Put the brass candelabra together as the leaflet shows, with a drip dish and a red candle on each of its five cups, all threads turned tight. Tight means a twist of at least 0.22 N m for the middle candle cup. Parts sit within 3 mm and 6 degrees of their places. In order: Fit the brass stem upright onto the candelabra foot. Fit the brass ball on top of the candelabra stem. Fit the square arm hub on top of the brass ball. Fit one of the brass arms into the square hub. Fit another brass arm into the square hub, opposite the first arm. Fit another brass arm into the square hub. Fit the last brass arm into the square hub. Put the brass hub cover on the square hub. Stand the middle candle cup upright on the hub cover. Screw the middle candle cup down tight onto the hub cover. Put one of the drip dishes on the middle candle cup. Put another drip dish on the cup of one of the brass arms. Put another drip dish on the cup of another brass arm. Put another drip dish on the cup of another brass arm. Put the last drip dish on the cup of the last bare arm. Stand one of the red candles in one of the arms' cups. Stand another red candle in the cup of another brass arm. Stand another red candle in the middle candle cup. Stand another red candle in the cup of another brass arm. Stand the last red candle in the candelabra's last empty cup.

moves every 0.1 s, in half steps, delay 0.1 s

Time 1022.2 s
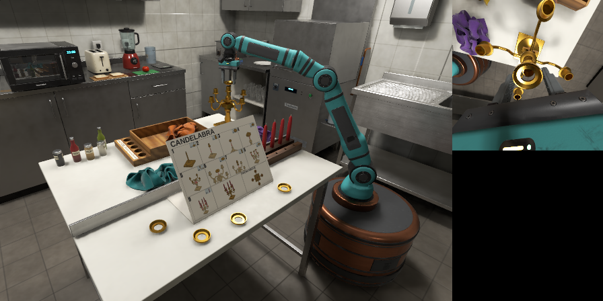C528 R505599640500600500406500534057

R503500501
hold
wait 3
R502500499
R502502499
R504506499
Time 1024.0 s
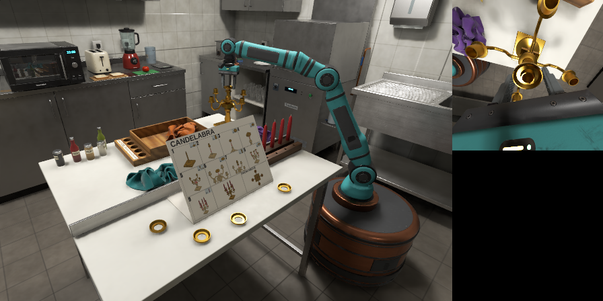C528 R505606641500600500406500534057

R503510501
R502510499
R502508499
hold
R504500500
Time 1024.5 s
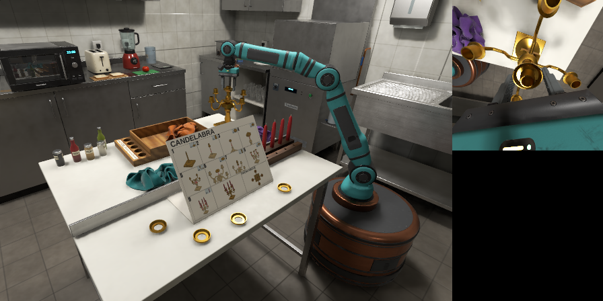C528 R505609641500600500406500534057

hold
hold
R503500501500500500521
hold
hold
hold
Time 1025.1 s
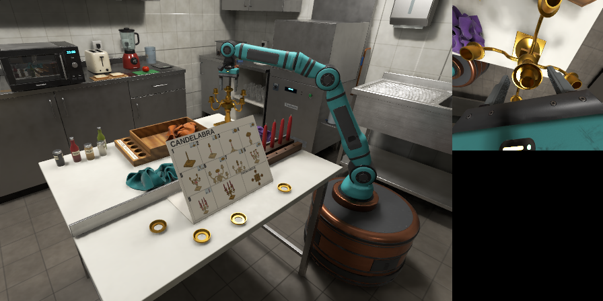C528 R505609641500600500406500534078

R504494499
R504484499
R503474497
R503464480
R505460456
R506458419
